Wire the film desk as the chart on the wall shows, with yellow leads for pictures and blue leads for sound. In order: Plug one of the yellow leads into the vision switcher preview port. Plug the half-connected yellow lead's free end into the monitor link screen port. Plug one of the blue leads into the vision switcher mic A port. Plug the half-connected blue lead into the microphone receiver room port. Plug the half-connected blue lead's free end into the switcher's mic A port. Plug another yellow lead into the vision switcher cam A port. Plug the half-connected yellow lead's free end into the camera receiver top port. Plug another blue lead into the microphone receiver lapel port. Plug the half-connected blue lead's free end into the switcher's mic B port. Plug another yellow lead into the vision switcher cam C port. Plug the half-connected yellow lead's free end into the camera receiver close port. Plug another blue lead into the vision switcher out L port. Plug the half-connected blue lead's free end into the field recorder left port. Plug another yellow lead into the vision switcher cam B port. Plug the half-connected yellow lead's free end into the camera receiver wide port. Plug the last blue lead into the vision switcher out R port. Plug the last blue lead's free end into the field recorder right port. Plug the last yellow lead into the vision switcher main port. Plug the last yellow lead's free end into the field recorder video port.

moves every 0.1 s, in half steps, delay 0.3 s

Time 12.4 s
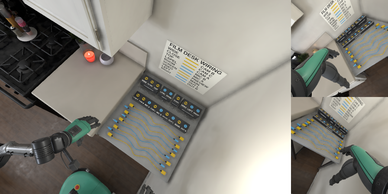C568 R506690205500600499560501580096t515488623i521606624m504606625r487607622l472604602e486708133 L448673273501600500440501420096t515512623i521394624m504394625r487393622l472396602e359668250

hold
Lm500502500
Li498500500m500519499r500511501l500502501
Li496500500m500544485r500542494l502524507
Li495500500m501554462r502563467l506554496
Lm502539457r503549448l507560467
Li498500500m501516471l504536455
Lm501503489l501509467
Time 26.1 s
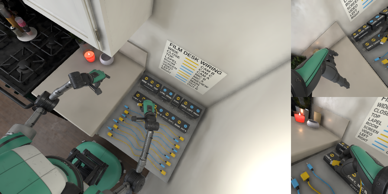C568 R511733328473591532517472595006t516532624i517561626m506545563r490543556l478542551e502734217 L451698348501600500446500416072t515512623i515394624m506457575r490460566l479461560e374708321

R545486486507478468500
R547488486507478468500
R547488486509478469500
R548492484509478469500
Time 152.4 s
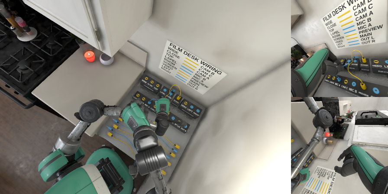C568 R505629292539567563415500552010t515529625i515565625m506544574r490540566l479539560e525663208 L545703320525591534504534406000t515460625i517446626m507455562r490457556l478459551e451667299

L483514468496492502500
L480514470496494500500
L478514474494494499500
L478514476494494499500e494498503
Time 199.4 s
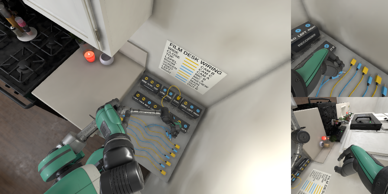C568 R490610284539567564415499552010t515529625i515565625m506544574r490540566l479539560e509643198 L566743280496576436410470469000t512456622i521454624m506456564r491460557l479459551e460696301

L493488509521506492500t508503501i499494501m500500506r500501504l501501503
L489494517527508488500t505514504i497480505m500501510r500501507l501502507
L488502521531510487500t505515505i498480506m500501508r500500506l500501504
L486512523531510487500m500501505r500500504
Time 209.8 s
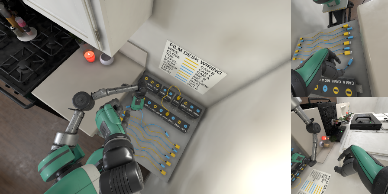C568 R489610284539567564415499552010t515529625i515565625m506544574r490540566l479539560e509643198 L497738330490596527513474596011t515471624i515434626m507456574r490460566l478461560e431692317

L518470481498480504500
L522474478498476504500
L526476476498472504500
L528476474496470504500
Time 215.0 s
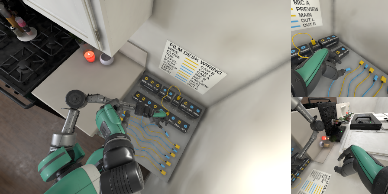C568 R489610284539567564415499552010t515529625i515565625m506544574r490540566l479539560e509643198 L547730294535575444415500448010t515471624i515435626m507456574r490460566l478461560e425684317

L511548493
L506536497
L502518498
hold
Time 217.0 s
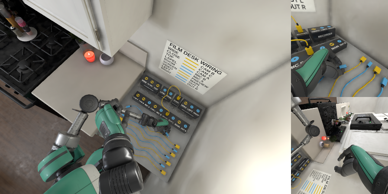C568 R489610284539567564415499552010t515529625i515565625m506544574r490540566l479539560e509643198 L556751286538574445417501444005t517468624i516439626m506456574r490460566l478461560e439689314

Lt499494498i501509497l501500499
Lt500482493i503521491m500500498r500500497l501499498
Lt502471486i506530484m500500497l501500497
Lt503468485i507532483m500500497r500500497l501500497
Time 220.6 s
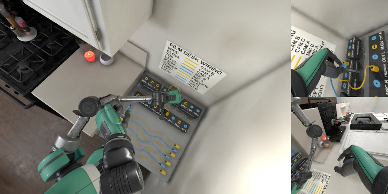C568 R490610284539567564415499552010t515529625i515565625m506544574r490540566l479539560e509643198 L561714334517591537402519498000t517464624i516444626m507455563r490457556l478459551e445674306

L503532536538512503500
L502534526538512505500t502473488i506528486l500499500
L503536516534512505500t501480493i504521491m500500499r500499499
L501532510526510502500t500486495i503515494
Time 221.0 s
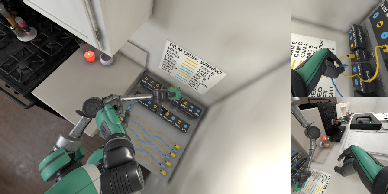C568 R490610284539567564415499552010t515529625i515565625m506544574r490540566l479539560e509643198 L563718346518581556402515510000t517464624i516444626m507455563r490457556l478459551e448678306

L501528506516506501500e499518506
L500518504508504501500
L500512500
L498506500
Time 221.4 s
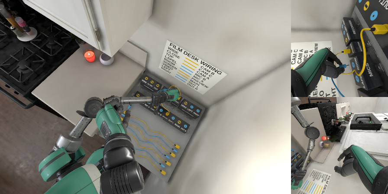C568 R490610284539567564415499552010t515529625i515565625m506544574r490540566l479539560e509643198 L563725351521566572403508521001t517465624i516444626m507455562r490457555l478458551e448679306

hold
hold
hold
hold
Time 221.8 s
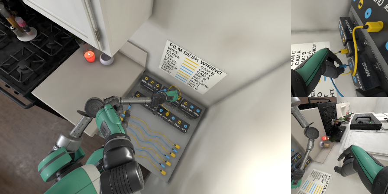C568 R490610284539567564415499552010t515529625i515565625m506544574r490540566l479539560e509643198 L563728351522564574403507523001t517465624i517444626m507455562r490457555l478458551e448682307

L502502500500500504500
L504504500497500508500
L504506498
L500506498
L498506500
L498504500
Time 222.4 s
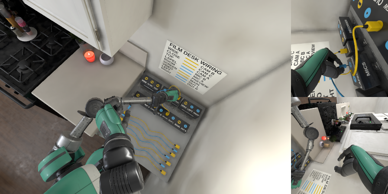C568 R489610284539567564415499552010t515529625i515565625m506544574r490540566l479539560e509643198 L564728351521565573403505523001t517465624i517444626m507455562r490457555l478458551e449682307

L498504500
L498506500
hold
hold
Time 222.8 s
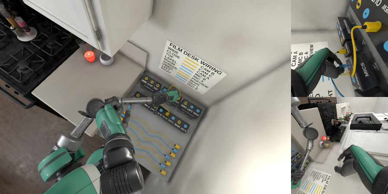C568 R489610284539567564415499552010t515529625i515565625m506544574r490540566l479539560e509643198 L564730351520565573403504523001t517465624i517444626m507455562r490457555l478458551e450683306

Lt501483494i502519492m500500501r500500501
Lt502479492i503522490
Lt502481493i504520491
Lt502480492i504522490
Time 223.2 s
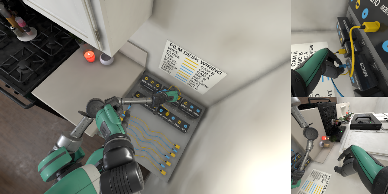C568 R489610284539567564415499552010t515529625i515565625m506544574r490540566l479539560e509643198 L564730351520565573403504523001t517465624i517443626m507455562r490457555l478458551e450683307

Lt503475490i505526488
L500504502t503472488i506529486
L498510502t503469486i506531483
L498512502
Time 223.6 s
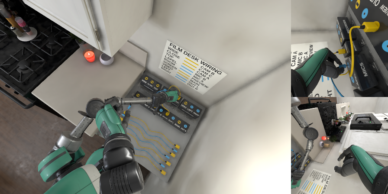C568 R489610284539567564415499552010t515529625i515565625m506544574r490540566l479539560e509643198 L564730351520565573403504523000t517465624i516444626m507455563r490457556l478458551e450683307

L498514502
L498516504
L498518504
L498518504
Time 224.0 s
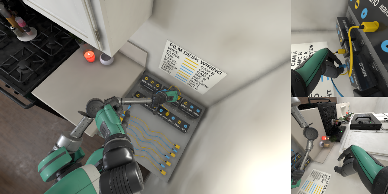C568 R489610284539567564415499552010t515529625i515565625m506544574r490540566l479539560e509643198 L563731351520565573403504523000t516464624i516444626m507455563r490457556l478458551e449683307

L496518504
L496520504
L498522506
hold
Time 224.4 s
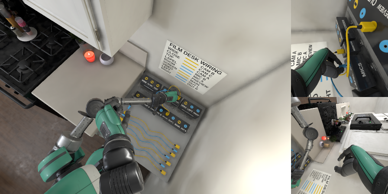C568 R489610283539567564415499552010t515529625i515565625m506544574r490540566l479539560e509643198 L563732351521565573403505523000t516464624i516444626m507455563r490457556l478458551e449684307

hold
hold
L497518508491498509500
L497516508487500513500
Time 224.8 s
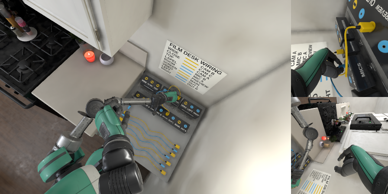C568 R489610283539567564415499552010t515529625i515565625m506544574r490540566l479539560e509643198 L563732351521565573403505523000t515464624i516443626m507455563r490457556l478458551e449684307

L499518508489500511500
L497518508496500506500
hold
Lt506471486
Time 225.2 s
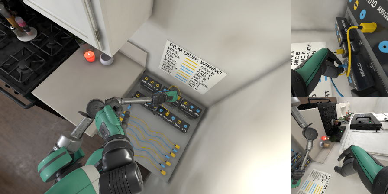C568 R489610283539567564415499552010t515529625i515565625m506544574r490540566l479539560e509643198 L563732351519569570403503523000t515463624i516443626m507455563r490457556l478458551e450685307

hold
hold
L498514504
L498508502t504478491i505525489
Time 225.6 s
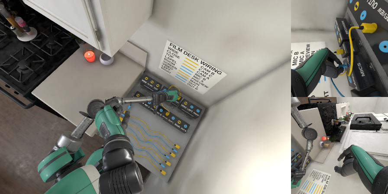C568 R489610283539567564415499552010t515529625i515565625m506544574r490540566l479539560e509643198 L563732351518570569403502524000t515463624i516443626m507455563r490457556l478458551e451685307

L500504502t501492498i501509497
L500500500t500501500i500499500
L500494500t500501500i500499500e504490494
L502486500502500500500t500501500i500499500e504488494
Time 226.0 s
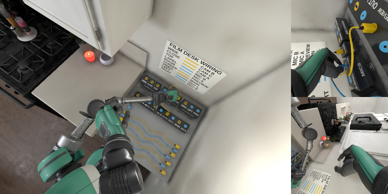C568 R489610283539567564415499552010t515529625i515565625m506544574r490540566l479539560e509643198 L563732351518570569403502524000t516463624i516443626m507455563r490457556l478458551e451685306

L502478500506500499500t500502500i500499500
L500478500506500499500t499504499i499495499m500500502r500501501l500501501
L500478500504500498500t499504499i499496499m500499504r500500503l501502504
L500486500504500498500t499502500m500500505r500501504l500501503
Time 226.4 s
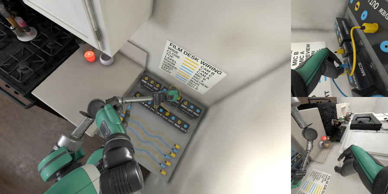C568 R489610284539567564415500552010t515529625i515565625m506544574r490540566l479539560e509643198 L563731351517570569403501523003t516466624i516440626m507455563r490457556l478458551e451683306

L500492500i500499500m500501505l501502505
Li500501500m499500504r500503504l500500503
Lm499500502r500502504l500500503
Lm500500502r500502503l500500502
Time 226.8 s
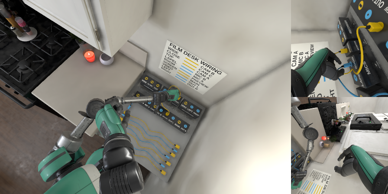C568 R489610284539567564415499552010t515529625i515565625m506544574r490540566l479539560e509643198 L563727351518567572403501523009t515470623i515436625m507455567r490457559l478459554e451681306

Lm500500502r500500502
Lm500500502r500500502
Lm500500502l501500501
L500504500
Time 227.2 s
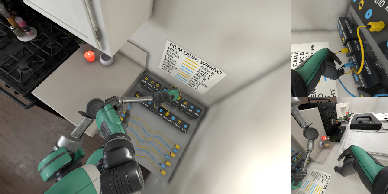C568 R490610284539567564415499552010t515529625i515565625m506544574r490540566l479539560e509643198 L564726351518567572403501523008t515470624i515437625m506456571r490460564l478460558e450681306

L498506500t500499500i500503500m500501502l500501501
Lt500496500i500505500
L498502500i501505500
Lt500497500i501505500
Lt500497500i501505500
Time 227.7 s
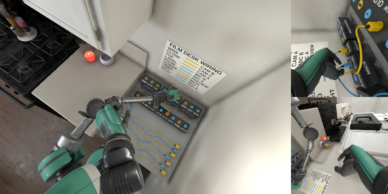C568 R490610284539567564415499552010t515529625i515565625m506544574r490540566l479539560e509643198 L563727351518567572403501523007t515469624i515439626m506456574r490460566l479461559e450682306

Lt500497500i500505500
Lt500497501i500504500
Lt500496500i500500499
L500500500t500494500i500500499
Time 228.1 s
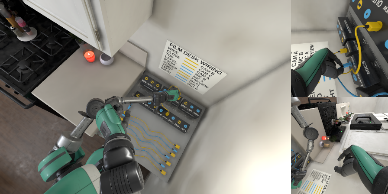C568 R490610284539567564415499552010t515529625i515565625m506544574r490540566l479539560e509643198 L563728351518567572403501523000t515465624i516444626m506457574r490460566l478461560e450682306

Lt501496499i501506499
Lt501492497i502512497m500500498r500499499l501500499
Lt502487495i503518494m500500497r500500497l501499497
Lt502484494i503518493m500500497
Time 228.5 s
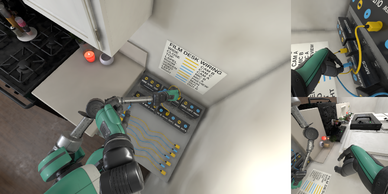C568 R489610284539567564415499552010t515529625i515565625m506544574r490540566l479539560e509643198 L563727351518567572403501523000t515462625i516444626m506457574r490460566l478461560e450682306

Lm500500497r500500497l501500497
Lm500500497r500500497l500500498
L500502500m500500497r500500497l500500498
L502506500m500500497r500500497l500500498
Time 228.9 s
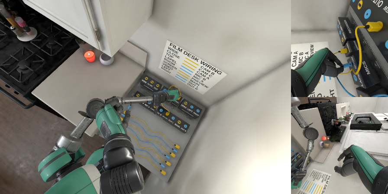C568 R490610284539567564415499552010t515529625i515565625m506544574r490540566l479539560e509643198 L563727351518567572403501523000t515463625i516447626m506457572r490460563l479460557e450682306

L500510500498500502500
L498514502m500500497r499499498l500499498
L498520502
L498522504m500500497r500499498l500499498
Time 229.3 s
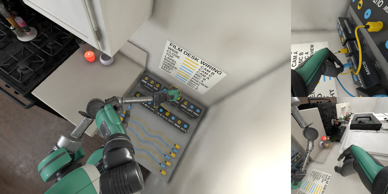C568 R489610284539567564415499552010t515529625i515565625m506544574r490540566l479539560e509643198 L564728351518567572403501523000t514462624i516447626m506456567r491460559l479460554e451682306

L498526504500500502500
L496530506
L495532508m500499499r499498499l500499499
L495534510
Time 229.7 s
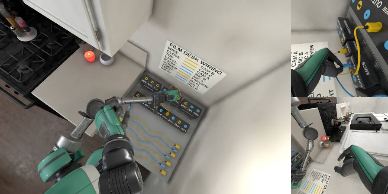C568 R489610283539567564415499552010t515529625i515565625m506544574r490540566l479539560e509643198 L563728351519567572403502524000t513462624i516447626m506456564r490459557l478459552e451682306

L497536508
L498536504
L498536506
hold
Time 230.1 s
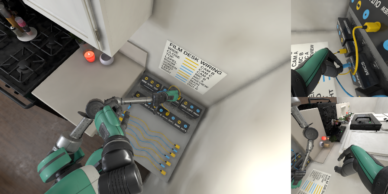C568 R489610283539567564415499552010t515529625i515565625m506544574r490540566l479539560e509643198 L563728351520566573403502524000t512462624i516447626m506455563r490458556l478458551e450683306

L493528509
hold
hold
L498518506
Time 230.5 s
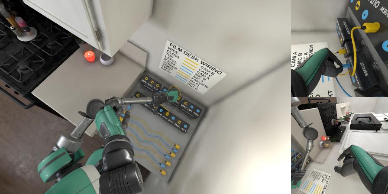C568 R489610283539567564415499552010t515529625i515565625m506544574r490540566l479539560e509643198 L564729351519566572403502524000t512461624i516446626m506455563r490457556l478458551e450683306

L498506502
L500498500
L500494500
Lt503492498i502511497m500500501l501500501
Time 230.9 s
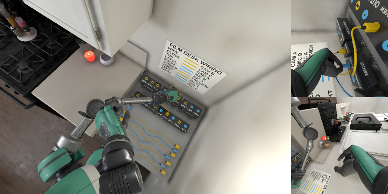C568 R489610283539567564415499552010t515529625i515565625m506544574r490540566l479539560e509643198 L564729351519567572403502524000t512461624i516446626m506455563r490457556l478458551e450683306

L498500500t502493498i502509497m500500502r500500501
Lt501496498i500505498m500501504r500500503l501502502
Lt501503499i499496499m500500506r500501504l501501503
Lt500508500i498490499m500500506r500502507l500501504
